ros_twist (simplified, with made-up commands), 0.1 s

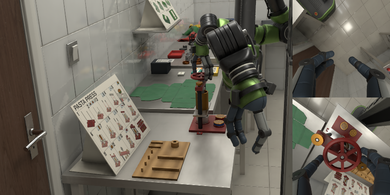R 286 -201 1020, 0 1 -100, -65 76 1, 90, tips 0 -52 146, 12 55 147, -12 55 146. L 60 677 1110, 0 0 -100, -70 72 0, 36, tips 0 27 145, 12 -26 146, -12 -26 147. Base. Camera 37 1556 1522, 26 -91 -32, -96 -26 -7

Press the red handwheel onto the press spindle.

right_twist: {linear: {x: 0.000, y: 0.000, z: 0.000}, angular: {x: 0.00, y: 0.00, z: 0.00}}
right_gripper: {position: 0.095}
right_thumb: {thumb_x: 0.000, thumb_y: -0.017, thumb_z: 0.000}
right_index: {index_x: 0.000, index_y: 0.016, index_z: -0.001}
right_middle: {middle_x: 0.000, middle_y: 0.015, middle_z: -0.001}
left_twist: {linear: {x: 0.000, y: 0.000, z: 0.000}, angular: {x: 0.00, y: 0.00, z: 0.00}}
left_gripper: {position: 0.037}
left_thumb: {thumb_x: 0.000, thumb_y: 0.000, thumb_z: 0.000}
left_index: {index_x: 0.000, index_y: 0.000, index_z: 0.000}
left_middle: {middle_x: 0.000, middle_y: 0.000, middle_z: 0.000}
cmd_vel: {linear: {x: 0.000, y: 0.000}, angular: {z: 0.00}}
